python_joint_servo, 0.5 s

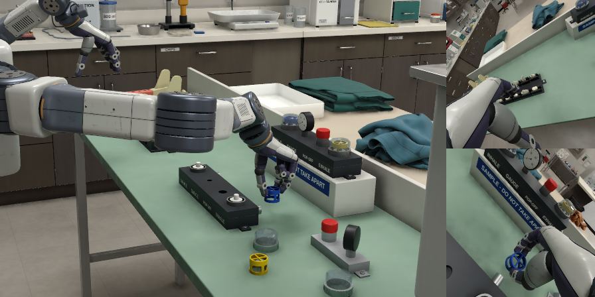R joints 93 65 -103 100 -118 51 -132, 603 -351 66, 0 0 -100, 100 -2 0, 28, tips 15 24 124, 24 67 126, 6 68 125, -10 40 62, -21 39 56. L joints 81 56 -52 122 68 -101 56, 500 228 259, 0 0 -100, -100 0 0, 96, tips 15 12 123, 21 -106 124, 4 -106 125, -13 -107 122, -28 -104 102. Torso joints 667. Base. Camera -401 -1368 605, 62 73 -30, 77 -64 1
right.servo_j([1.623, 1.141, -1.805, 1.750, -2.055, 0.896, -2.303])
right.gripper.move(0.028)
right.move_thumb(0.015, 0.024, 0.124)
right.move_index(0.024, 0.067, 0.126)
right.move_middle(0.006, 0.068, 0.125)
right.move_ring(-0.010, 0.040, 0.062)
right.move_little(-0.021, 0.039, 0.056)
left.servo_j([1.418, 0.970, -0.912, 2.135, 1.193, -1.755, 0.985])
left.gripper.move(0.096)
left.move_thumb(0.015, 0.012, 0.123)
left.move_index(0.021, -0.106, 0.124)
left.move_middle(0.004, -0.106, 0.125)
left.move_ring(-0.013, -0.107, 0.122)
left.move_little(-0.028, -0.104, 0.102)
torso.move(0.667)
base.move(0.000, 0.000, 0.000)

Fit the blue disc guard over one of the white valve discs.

right.servo_j([1.653, 0.878, -1.742, 1.873, -2.201, 1.335, -1.697])
right.gripper.move(0.013)
right.move_thumb(0.017, 0.045, 0.118)
right.move_index(0.022, 0.056, 0.122)
right.move_middle(0.006, 0.057, 0.121)
right.move_ring(-0.009, 0.041, 0.057)
right.move_little(-0.021, 0.040, 0.052)
left.servo_j([1.418, 0.971, -0.911, 2.135, 1.193, -1.755, 0.985])
